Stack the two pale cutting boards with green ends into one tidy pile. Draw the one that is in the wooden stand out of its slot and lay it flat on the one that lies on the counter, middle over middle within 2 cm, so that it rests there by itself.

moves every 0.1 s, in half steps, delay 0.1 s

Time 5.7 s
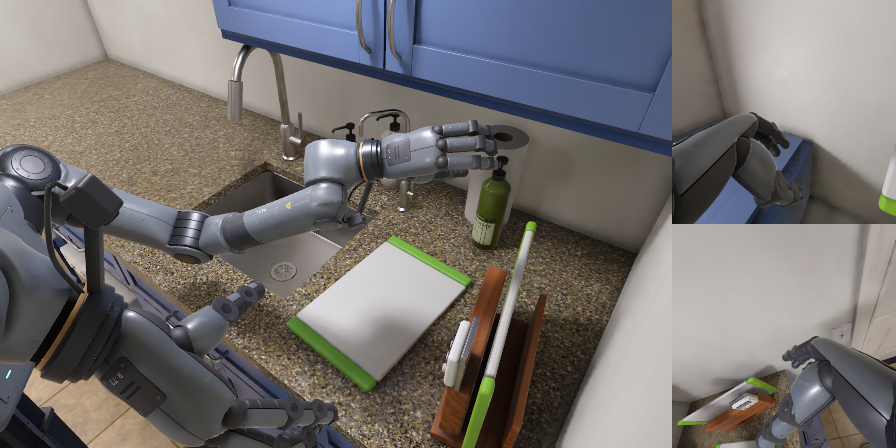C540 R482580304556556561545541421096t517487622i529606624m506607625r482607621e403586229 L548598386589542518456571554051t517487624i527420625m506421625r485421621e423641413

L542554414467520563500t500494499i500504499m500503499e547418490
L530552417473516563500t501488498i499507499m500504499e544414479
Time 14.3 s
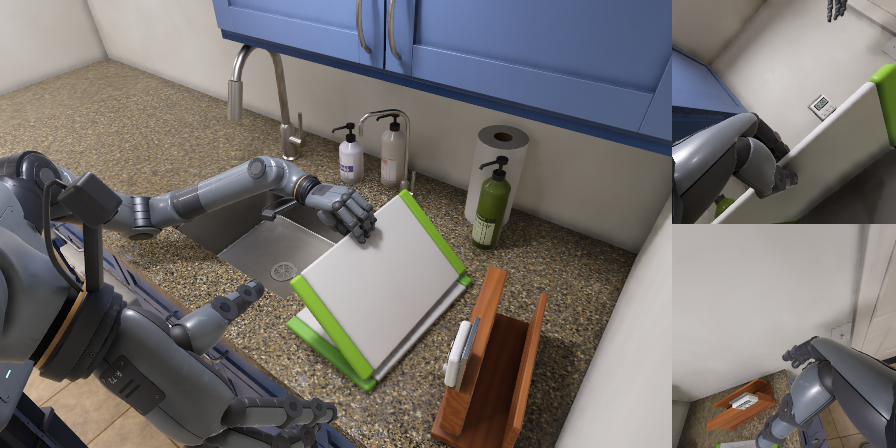C540 R482580304556556561545541421096t517487622i529606624m506607625r482607621e403586229 L501653417562565457453575546007t517472624i524448624m506448623r487446620e375659448

L481560518497498506500
L487556513499498504500t502482495i500505498m500501500r500501500
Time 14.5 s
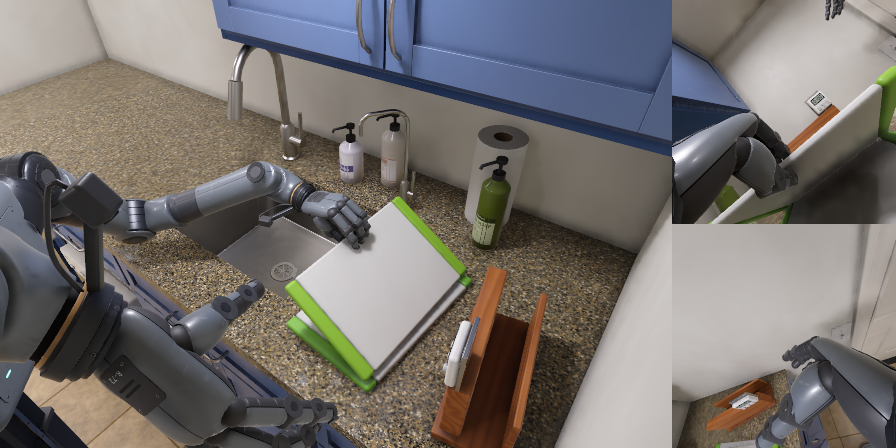C540 R482580304556556561545541421096t517487622i529606624m506607625r482607621e403586229 L498659419562566456451575544008t517472624i524448624m506448623r487446620e372661446

L493554507500498506500
L497550503500498506500i499507498
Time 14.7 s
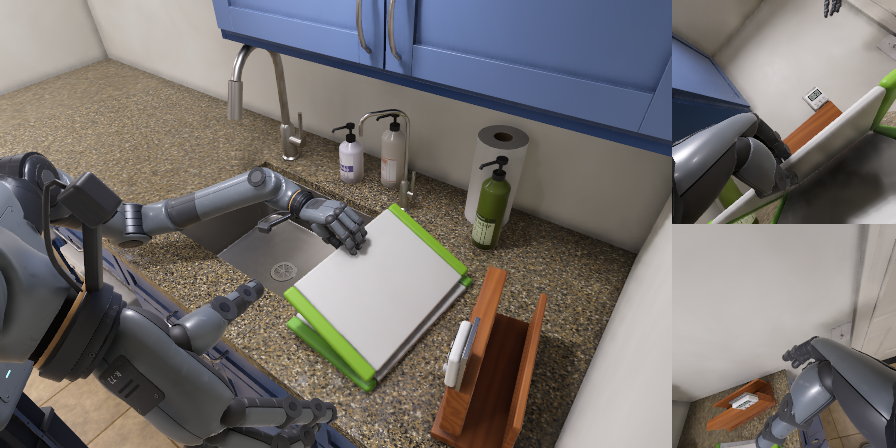C540 R482580304556556561545541421096t517487622i529606624m506607625r482607621e403586229 L497665420561566456450575543010t517472624i524446624m506446624r487447620e370662445

L499544501500498506500m500504498
L497540503501500507500t501486496i499507497m500504498
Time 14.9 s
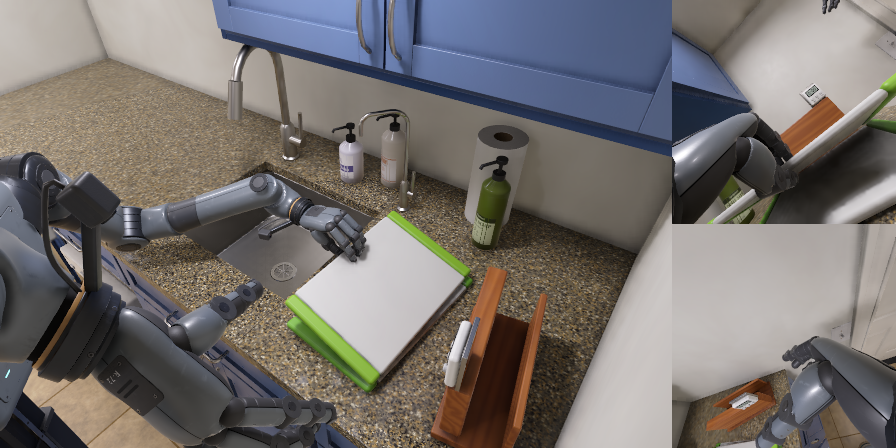C540 R482580304556556561545541421096t517487622i529606624m506607625r482607621e403586229 L497669420561566456449575542012t518473624i524445625m506444625r487446621e370663443

L497536506501500507500t500494499i500503499m500502499
L497532506501500507500t500498500i500500499m500501500r500499500
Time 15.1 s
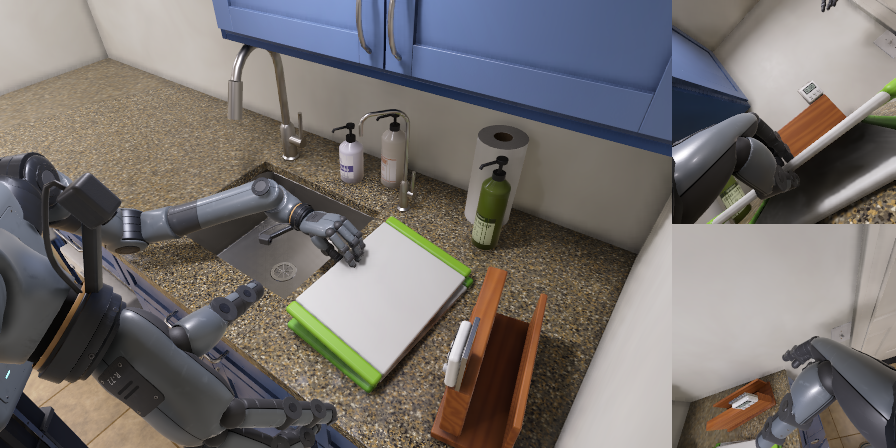C540 R482580304556556561545541421096t517487622i529606624m506607625r482607621e403586229 L496673420560566456449575542015t518476625i524445625m506444624r487447620e369664442

L499526504t500497499i500499500m500499500r500498500
L499518501501500504500t500497499i500498500m500499500r500497500
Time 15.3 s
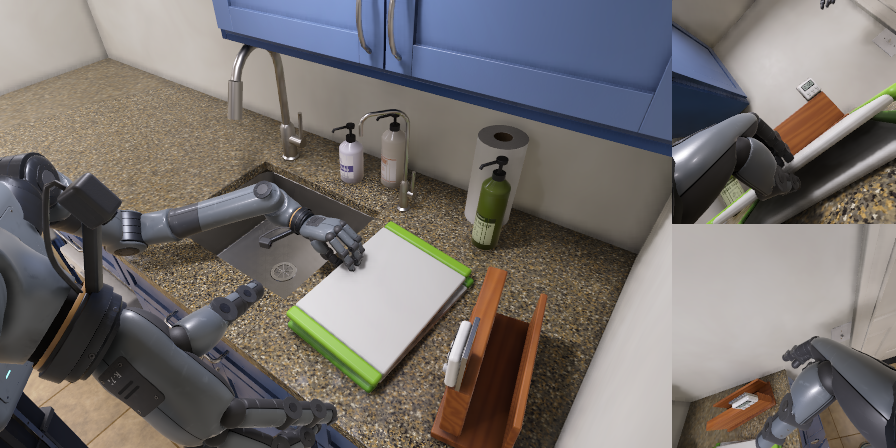C540 R482580304556556561545541421096t517487622i529606624m506607625r482607621e403586229 L496676421559567456448574542019t517479625i524444625m506443625r487446620e369664442

L499510501t500497499i500498500m500498500r500497500
Lt500499499i501493500m500493500r499493500
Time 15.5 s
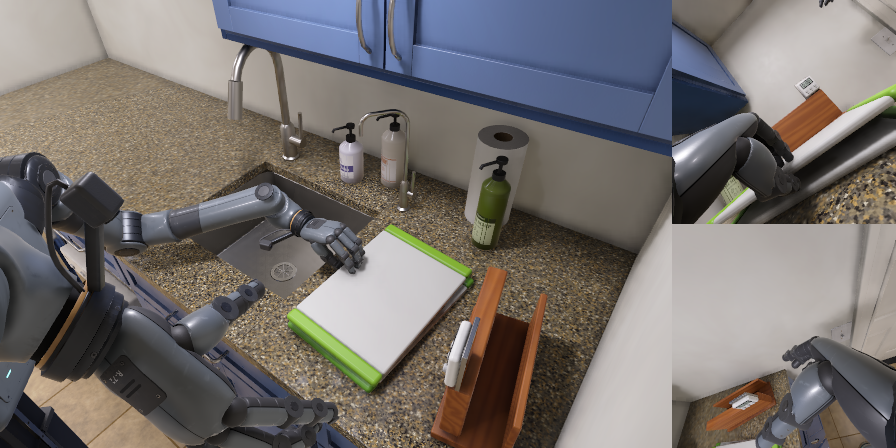C540 R482580304556556561545541421096t517487622i529606624m506607625r482607621e403586229 L496678421559567456447574541020t517479625i524443625m506442625r487444620e369664442

Lt500503499i501485500m500489500r499488500
Li502484499m500488500r499488501
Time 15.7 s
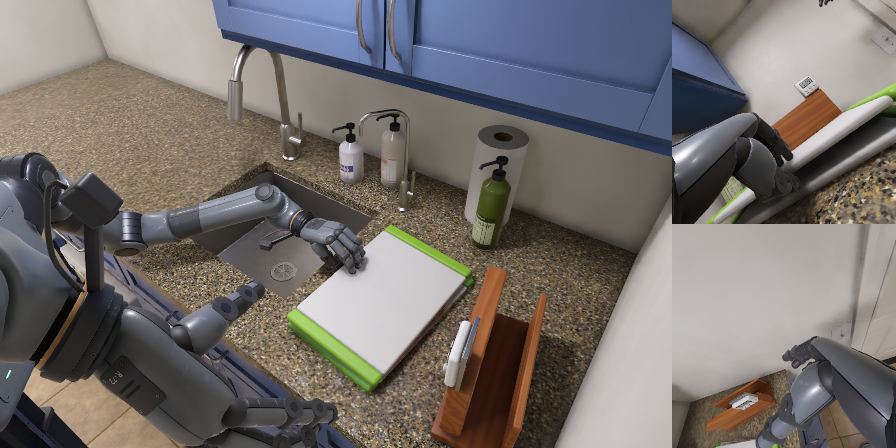C540 R482580304556556561545541421096t517487622i529606624m506607625r482607621e403586229 L496678421559568456447574542026t517479624i525436625m506436625r486438620e369664442

Lt499503499i501492500m500494500
Li500499500
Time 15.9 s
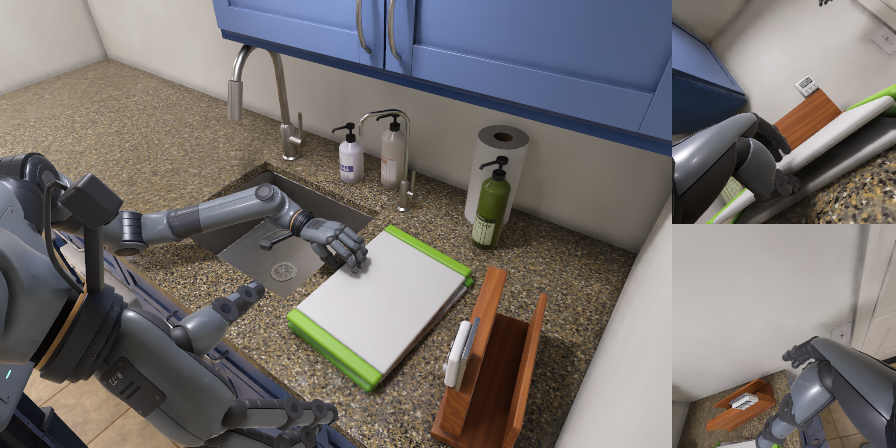C540 R482580304556556561545541421096t517487622i529606624m506607625r482607621e403586229 L496678421559568456447573542035t517480623i526428624m506430625r486432621e369664442

L499498501i500503500
Li500502500
hold
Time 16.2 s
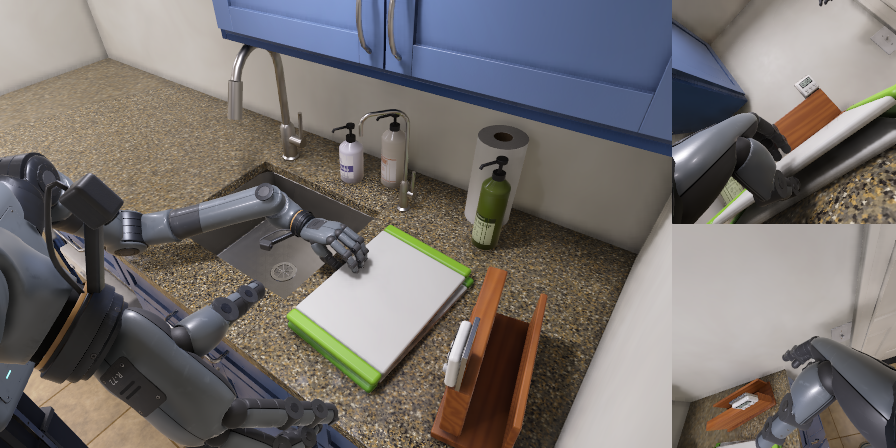C540 R482580304556556561545541421096t517487622i529606624m506607625r482607621e403586229 L496678421559568456447573542035t517481623i526430624m506430625r485430621e369664442

hold
L494498506t499499500
L490498510
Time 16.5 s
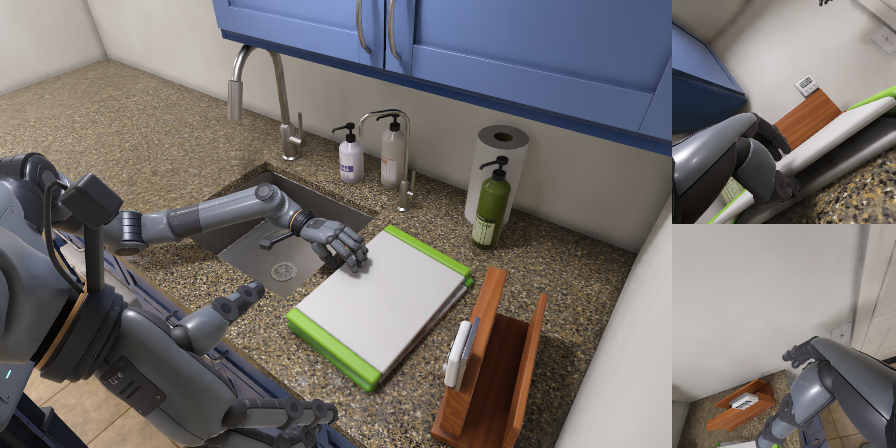C540 R482580304556556561545541421096t517487622i529606624m506607625r482607621e403586229 L496678421559568456447573542036t517482623i526430625m506430625r485430621e369664442

L487500513t500499501
L486500514t500498501
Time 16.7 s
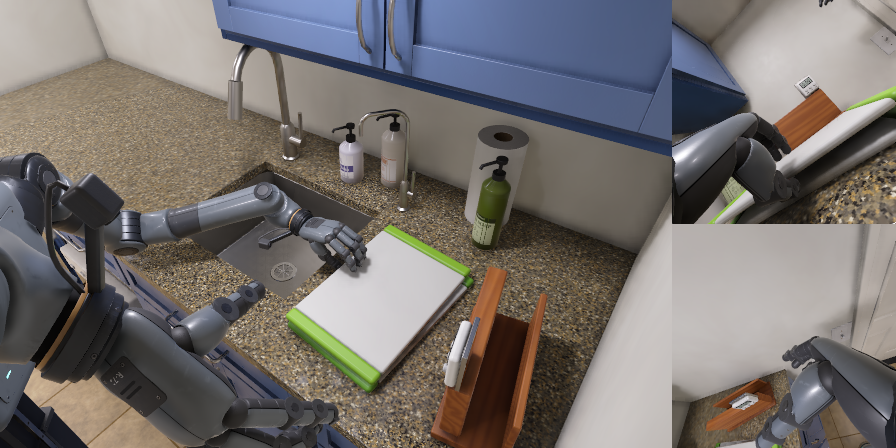C540 R482580304556556561545541421096t517487622i529606623m506607625r482607621e403586229 L495678422559568456447573542036t516482623i526430625m506430625r485430621e368664442

L483498517
L479498518t501496500r500499500
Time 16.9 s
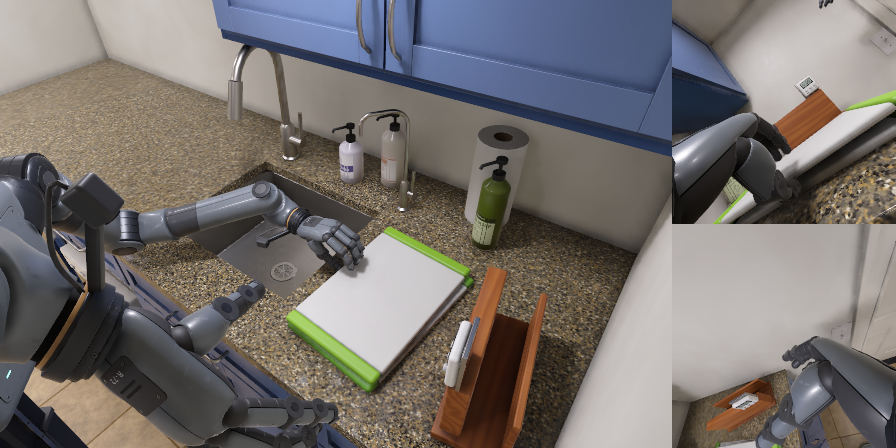C540 R482580304556556561545541421096t517487622i529606624m506607625r482607621e403586229 L493678424559568456447573542035t516481624i526430625m506430625r485430621e366664443

L476494521t501496500
L474484525t500501500i500496500m500496500r500496500
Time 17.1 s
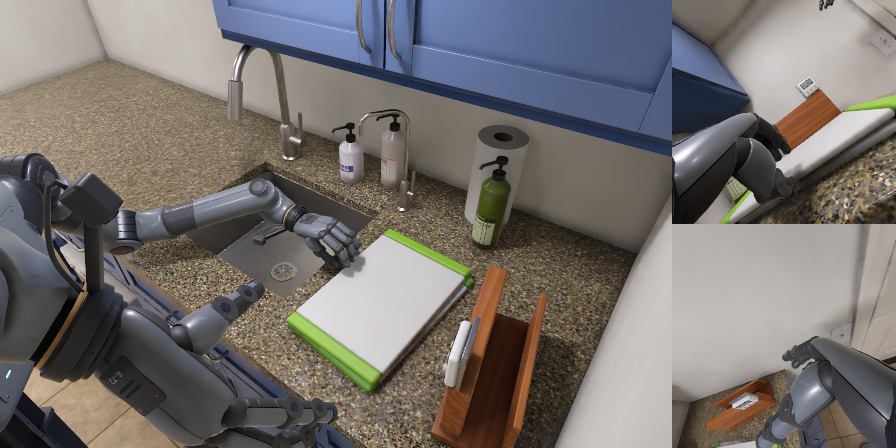C540 R482580304556556561545541421096t517487622i529606624m506607625r482607621e403586229 L491677426559568456447573542034t517479624i526430625m506430625r485430621e364664443

L480462520501500501500t500505500i501493500m500493500r499493500
L489438511503500503500t500501500i500498500m500498500r500498500
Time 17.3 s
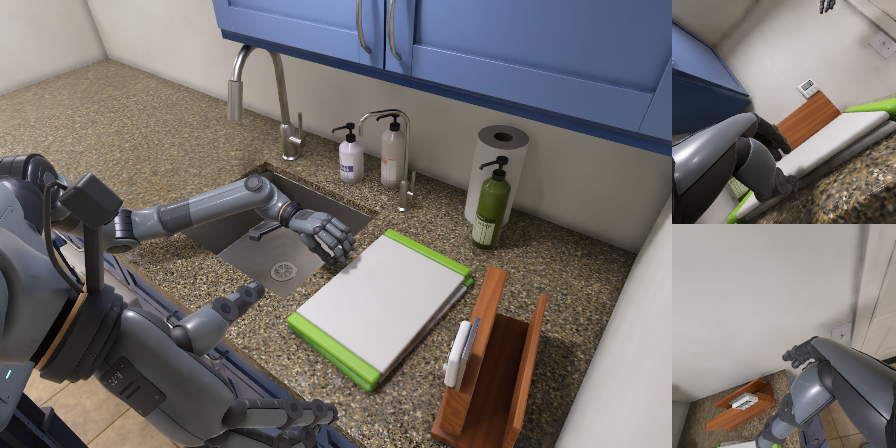C540 R482580304556556561545541421096t517487622i529606623m506607625r482607621e403586229 L488675429559568456446573542035t517479624i526428625m506428625r485428621e362662445

L496422504506500509500t500505500i500495500m500495500r500495500
L500412500508500514500t500502500i500499500m500498500r500498500
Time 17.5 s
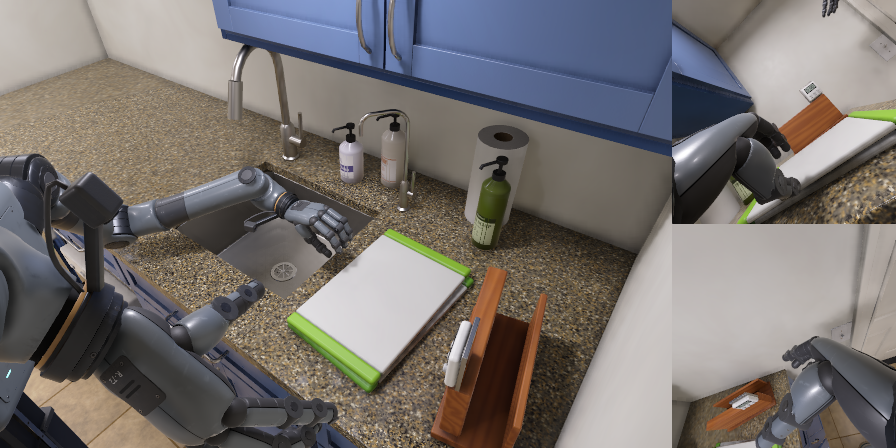C540 R482580304556556561545541421096t517487622i529606624m506607625r482607621e403586229 L487667430557570457445572543040t517481624i526425625m506425625r485425621e361660449

L503406497513500518500t500507500i501493500m500493500r499493500
L503410497514500520500t500501500i500499500m500499500r500499500e524440558
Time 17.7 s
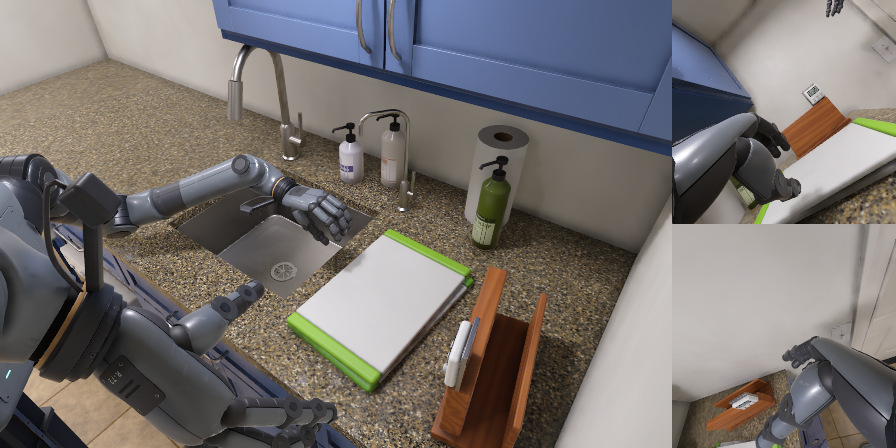C540 R482580304556556561545541421096t517487622i529606624m506607625r482607621e403586229 L487657430553575460441566546045t517484624i526423625m506423625r485423621e363654456

L501422499511500517500t500506500i501494500m500495500r499495500e524446547
L501440499508500511500t500510500i501490500m500491500r499491500e522460531
